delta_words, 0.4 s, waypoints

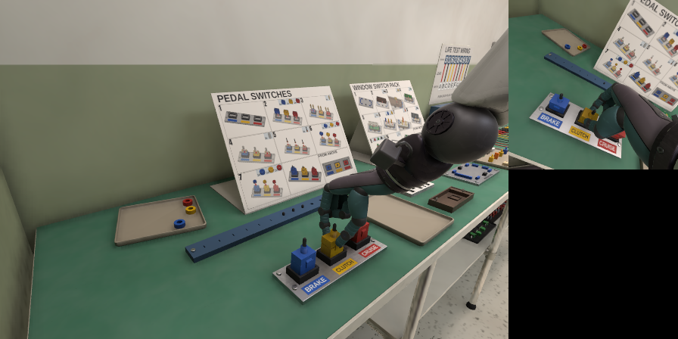R 138 276 397, -19 98 -9, -56 -3 83, 7, tips 17 31 124, 15 61 125, 7 45 62, -10 43 56, -22 42 51. Base. Camera 330, 0 36 93, 100 0 0

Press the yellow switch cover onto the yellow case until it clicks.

R down 10 tipaway 0 close 7t503535484i507467483m500499501r500500500l500500500
